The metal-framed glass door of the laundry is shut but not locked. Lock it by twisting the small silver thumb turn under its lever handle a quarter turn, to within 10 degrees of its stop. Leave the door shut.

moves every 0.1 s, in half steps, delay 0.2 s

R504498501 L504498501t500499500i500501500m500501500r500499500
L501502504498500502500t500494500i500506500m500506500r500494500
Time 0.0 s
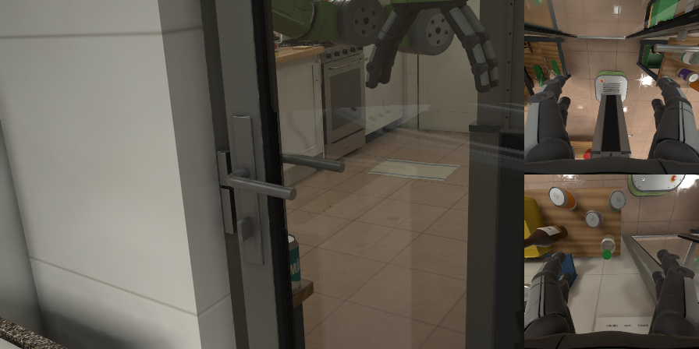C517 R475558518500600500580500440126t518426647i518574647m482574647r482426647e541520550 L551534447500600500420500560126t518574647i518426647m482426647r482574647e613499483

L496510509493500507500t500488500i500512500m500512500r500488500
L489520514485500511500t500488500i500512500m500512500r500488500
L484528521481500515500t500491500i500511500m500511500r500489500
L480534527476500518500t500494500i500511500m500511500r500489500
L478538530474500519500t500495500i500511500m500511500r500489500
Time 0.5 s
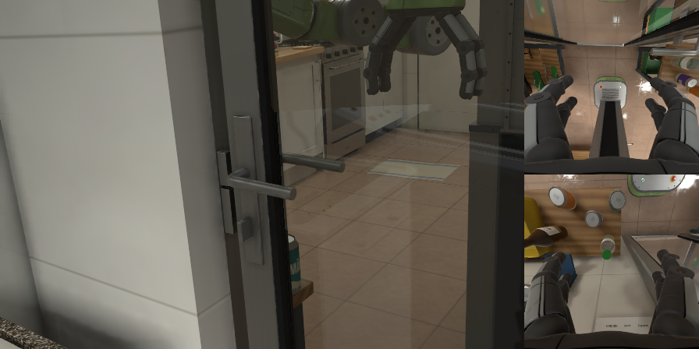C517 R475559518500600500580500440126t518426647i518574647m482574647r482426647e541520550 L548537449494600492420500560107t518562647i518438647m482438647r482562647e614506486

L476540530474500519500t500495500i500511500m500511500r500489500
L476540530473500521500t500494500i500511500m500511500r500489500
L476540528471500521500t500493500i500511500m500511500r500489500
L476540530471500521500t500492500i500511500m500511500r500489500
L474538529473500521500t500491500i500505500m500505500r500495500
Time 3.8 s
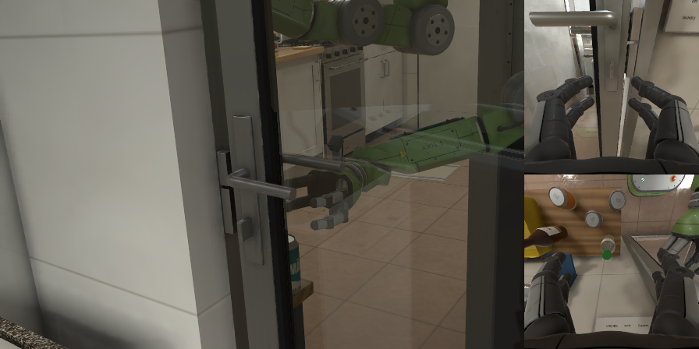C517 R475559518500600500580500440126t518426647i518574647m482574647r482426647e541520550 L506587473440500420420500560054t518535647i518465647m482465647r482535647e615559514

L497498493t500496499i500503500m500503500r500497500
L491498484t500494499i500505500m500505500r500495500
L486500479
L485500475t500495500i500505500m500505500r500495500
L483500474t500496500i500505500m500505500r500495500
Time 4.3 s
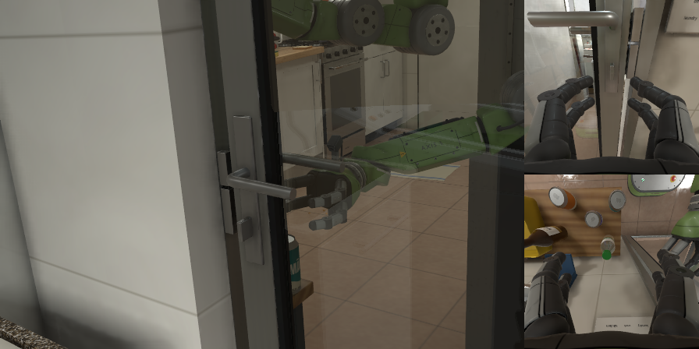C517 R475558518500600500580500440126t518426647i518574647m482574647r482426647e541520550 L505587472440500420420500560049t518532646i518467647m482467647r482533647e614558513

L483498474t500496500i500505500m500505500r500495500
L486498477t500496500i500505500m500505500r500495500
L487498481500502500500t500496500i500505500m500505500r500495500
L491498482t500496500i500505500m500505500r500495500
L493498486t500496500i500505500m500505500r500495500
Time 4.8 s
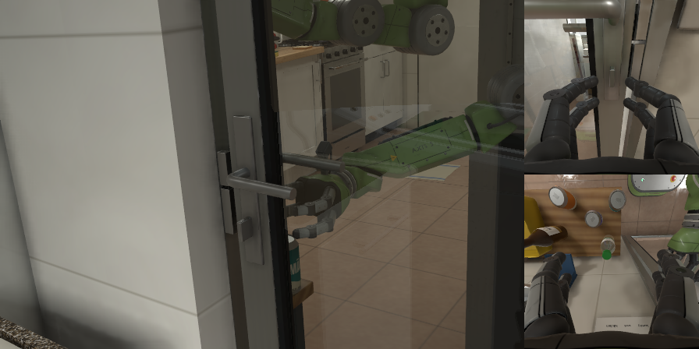C517 R475559518500600500580500440126t518426647i518574647m482574647r482426647e541520550 L499587465440500420420500560036t518526646i518474647m482474647r482526647e608555511

L496498491t500496500i500505500m500505500r500495500
L497498493t500496500i500505500m500505500r500495500
L501498496t500496500i500505500m500505500r500495500
Lt500496500i500505500m500505500r500495500
Lt500496500i500505500m500505500r500495500
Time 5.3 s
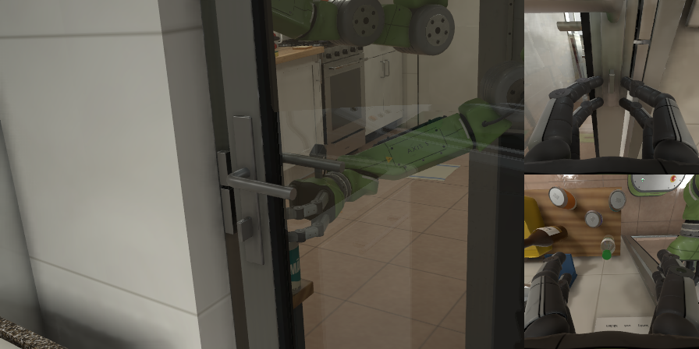C517 R475559518500600500580500440126t518426647i518574647m482574647r482426647e541520550 L497587462439500421421500561022t518519646i518481647m482481647r482519647e604553510

L504498501498500498500t500496500i500505500m500505500r500495500
L504498499490500488500t500496500i500505500m500505500r500495500
L507496497480500476500t500496500i500505500m500505500r500495500
L511496496469500459500t500496501i500505500m500505500r500495500
L513496494460500445500t500496501i500501500m500505500r500495500
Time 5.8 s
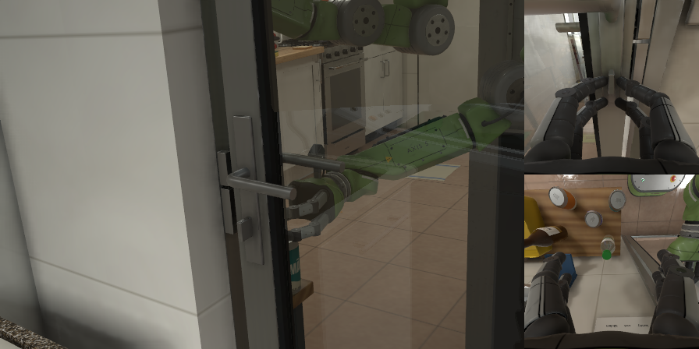C517 R475558518500600500580500440126t518426647i518574647m482574647r482426647e541520550 L497587461439500421421505561010t518513646i518488647m482488647r482512647e604553510

L511492494452500435500t500501500i500500499m500505500r500494500
L511490494447500430500t500487493i500521490m500518491r500482491
L511490494447500430500t500475484i500539475m500533476r500467476
L509488496447500430500t500465476i500550460m500543461r500457461
L509486498447500428500i500547462m500542463r500458463
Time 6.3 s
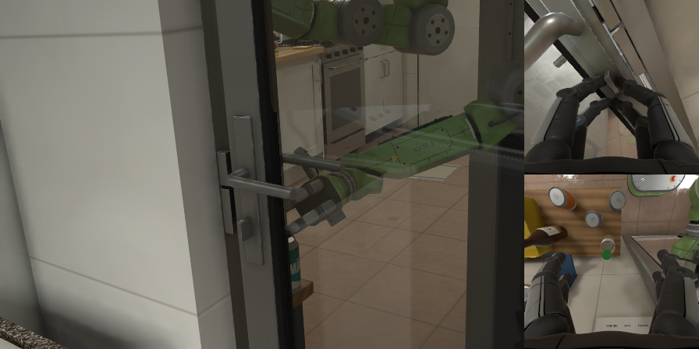C517 R475558518500600500580500440126t518426647i518574647m482574647r482426647e541520550 L499586460439500420439565546008t519511647i518487647m482494647r482506647e607553509

L508486500447500428500i500545464m500541465r500459465
L506484501447500430500
L505484503448500433500t499468478
L504486503456500442500
L504488503465500452500
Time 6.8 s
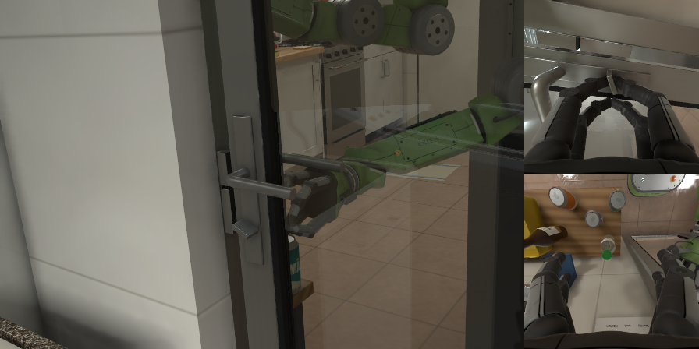C517 R475559518500600500580500440126t518426647i518574647m482574647r482426647e541520550 L500583458439500420497600503002t519509645i518491646m482496645r482504645e609551508

L504490503473500464500
L504492503482500478500
L505494503490500488500
hold
L505498503500500500500
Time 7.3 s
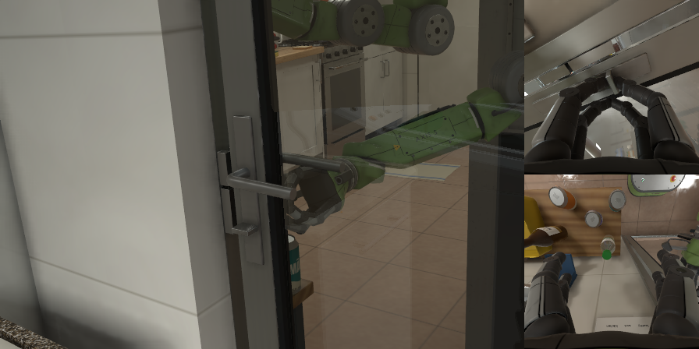C517 R475559518500600500580500440126t518426647i518574647m482574647r482426647e541520550 L500580459439500420536589473002t519509645i518491646m482496645r482504645e608549509

hold
Lt499474485i501537475m500533476r500467476
Lt499491496i500514494m500513494r500487494
L507498504t500501500i500500501m500500501r500500501
L507498505t500501500i500499500m500499500r500501500
L511498508t500501499i500499499m500499499r500501499
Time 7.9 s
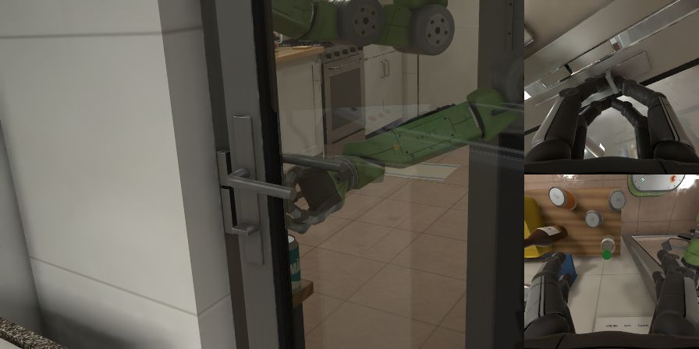C517 R475559518500600500580500440126t518426647i518574647m482574647r482426647e541520550 L500580459440500420537588472004t520510646i518490647m482495645r482505646e608549509

L517498518t500501499i500499499m500499499r500501499
L523498527t499505500i500494499m500494500r500506500
L531498539t499513500i500488499m500486500r500514500
L537498548t499517501i500484500m500481501r500520501
L542498553t499519501i500482500m500478501r500522501
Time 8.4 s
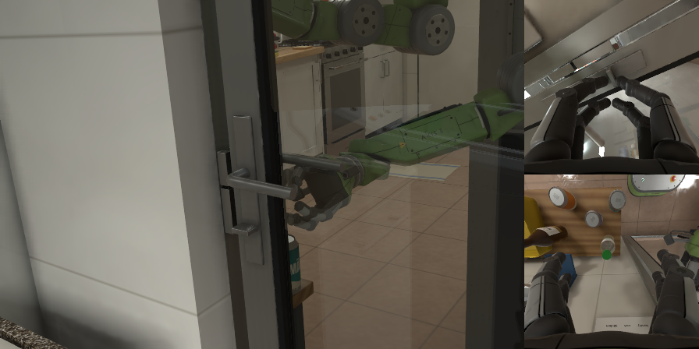C517 R475558518500600500580500440126t518426647i518574647m482574647r482426647e541520550 L503580464439500420538588472013t520515646i518486646m482490646r482510646e612550510

L544498556t499518501i500481501m500479501r500521501
L539498549t500517500i500482500m500480500r500520500
L533498541t500510500
L525498529
L516498520r500503500
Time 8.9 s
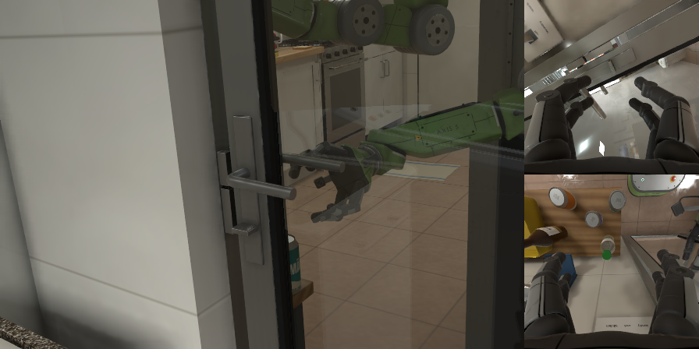C517 R475558518500600500580500440126t518426647i518574647m482574647r482426647e541520550 L514580477439500421538588472066t519542647i518460647m482461647r482539647e622552514

L508498510
hold
hold
hold
hold
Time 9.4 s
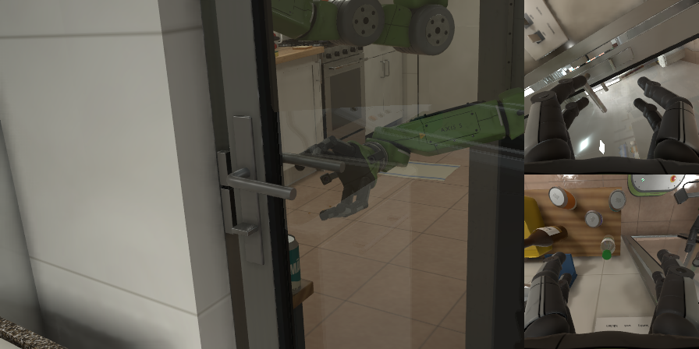C517 R475559518500600500580500440126t518426647i518574647m482574647r482426647e541520550 L516580481439500420537588472073t519545647i518456647m482456646r482544647e625553515

hold
hold
hold
hold
hold
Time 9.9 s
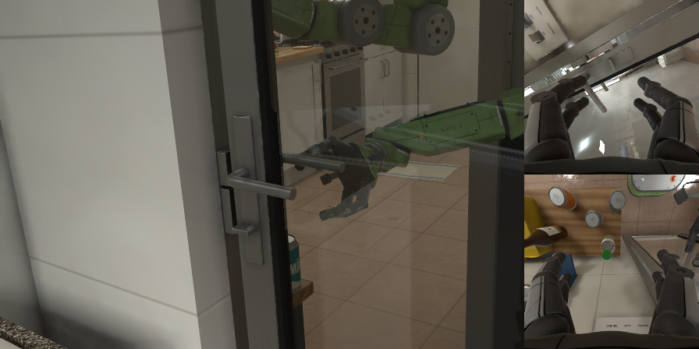C517 R475558518500600500580500440126t518426647i518574647m482574647r482426647e541520550 L516580481440500420537588472073t519545647i518456647m482456646r482544647e625553515

done
